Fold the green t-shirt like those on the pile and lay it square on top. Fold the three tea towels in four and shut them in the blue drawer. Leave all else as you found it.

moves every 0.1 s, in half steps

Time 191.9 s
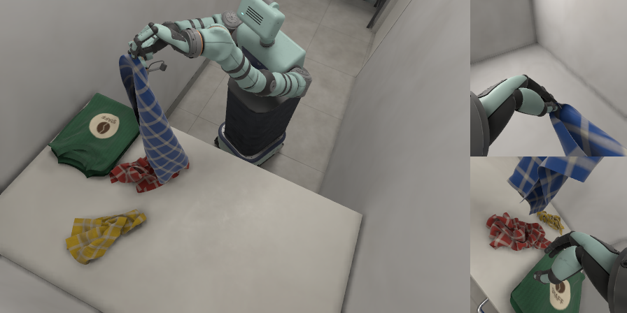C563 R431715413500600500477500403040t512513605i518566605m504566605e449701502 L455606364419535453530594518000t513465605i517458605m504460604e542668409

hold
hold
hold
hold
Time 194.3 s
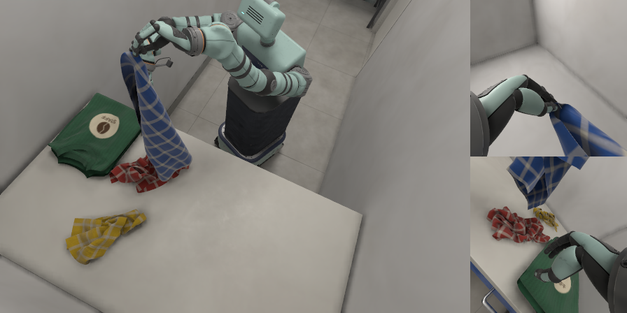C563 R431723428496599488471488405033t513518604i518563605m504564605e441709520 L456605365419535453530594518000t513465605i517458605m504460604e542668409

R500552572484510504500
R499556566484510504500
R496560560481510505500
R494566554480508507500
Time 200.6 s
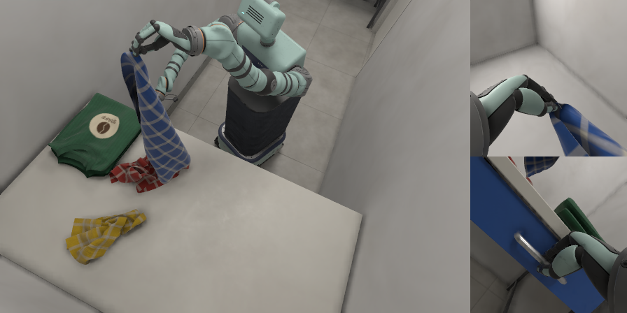C563 R419789443474579444467439428007t513526605i518545606m504546605e459764554 L456605365419535453530594518000t513465605i517458605m504460604e542668409

Rt503530487i498480490m500492495
Rt505537479i497474484m501488493
Rm501489494
Ri497475485m500489494
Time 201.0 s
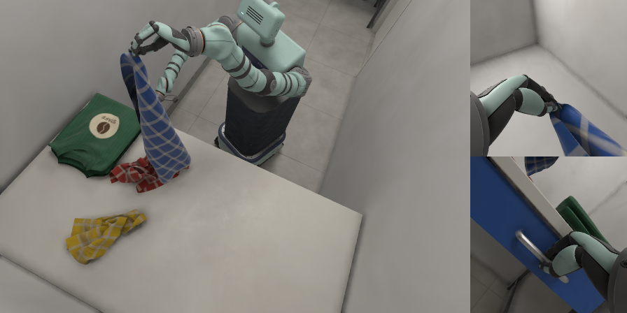C563 R418790442475579444467439428000t513532603i518542605m506543603e459764554 L455606365419535453530594518000t513465605i517458605m504460604e542668409

Rt504533481
Rm499492496
hold
hold
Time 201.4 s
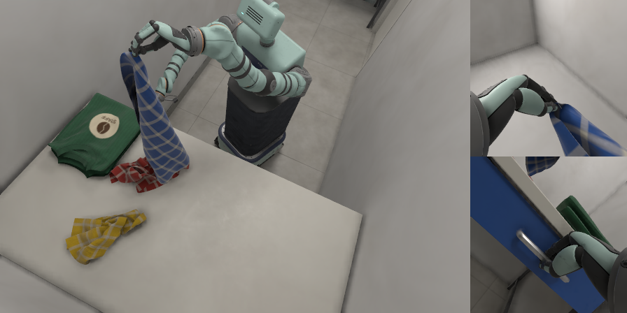C563 R418790442474579444467439428000t513533603i518542605m506542604e459764554 L456605365419535453530594518000t513465605i517458605m504460604e542668409

R509486517
R515486530
R522486543
R527484553
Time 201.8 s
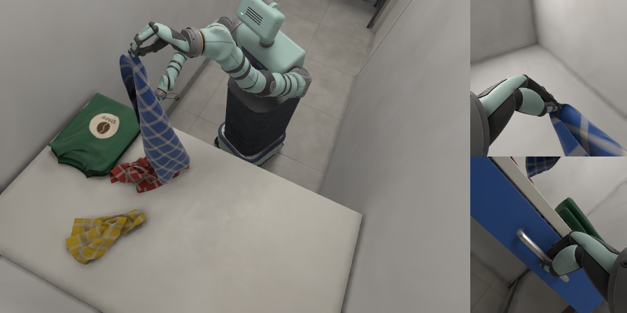C563 R421790448474579445467439428000t513534603i518544606m507543604e461765558 L455606364419535453530594518000t513465605i517458605m504460604e542668409

R527484557
R528486555
R528486555
R528486555
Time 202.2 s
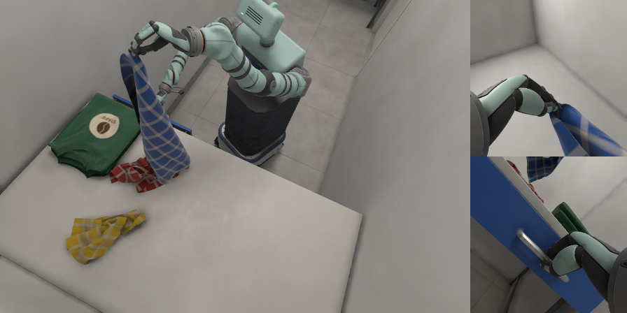C563 R426790458474579445467439428000t513534603i518544606m507543604e465765569 L456606365419535453530594518000t513465605i517458605m504460604e542668409

R526486554
R526486554
R528486555
R527486557
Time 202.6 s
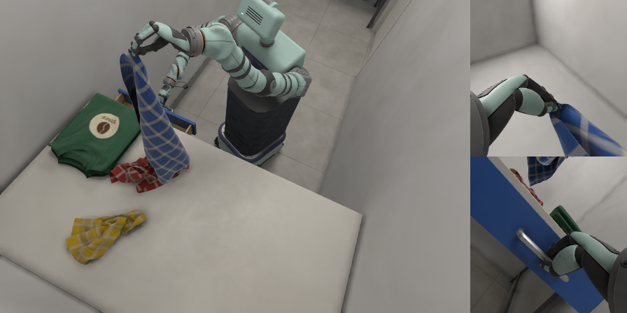C563 R430790468474579445467439428000t513534603i518544606m507543604e471763578 L455606365419535453530594518000t513465605i517458605m504460604e542668409

R526486554
R526486554
R526486554
R528486555
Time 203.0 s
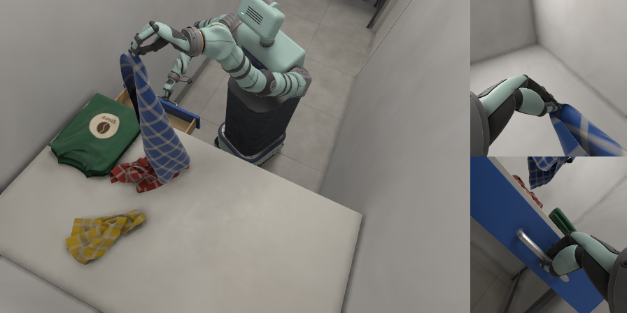C563 R435790478474579445467439428000t514534603i518544606m507543604e477761588 L455606365419535453530594518000t513465605i517458605m504460604e542668409

R527486557
R525486553
R522486543
R516486532
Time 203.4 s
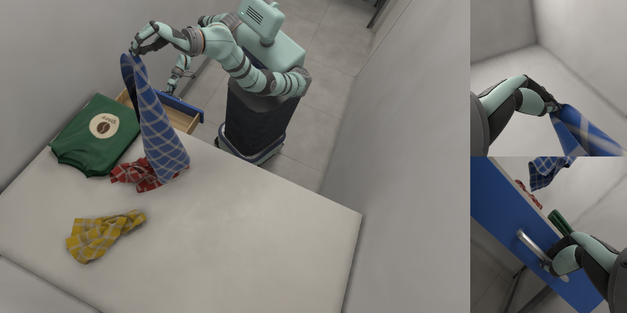C563 R439790487474579445467439428000t514534603i518544606m507543604e483757595 L456606365419535453530594518000t513465605i517458605m504460604e542668409

hold
hold
hold
hold
R507486516
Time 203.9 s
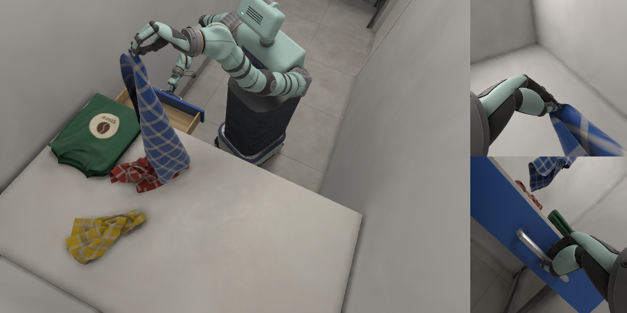C563 R439790487475579444467439428000t514534603i518544606m507543604e484757596 L455606365419535453530594518000t513465605i517458605m504460604e542668409

R510486522
R514486529
R516486532
R516486532
